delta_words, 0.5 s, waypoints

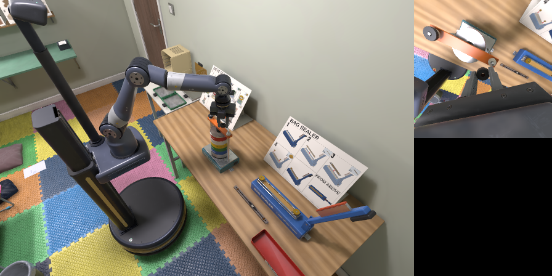R 33 722 777, 0 100 0, 97 0 -22, 27. Base. Camera 1051, -5 72 69, 100 6 0

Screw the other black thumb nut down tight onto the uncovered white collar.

R right 28 up 10 near 5 ccw 5 close 11 B500500500
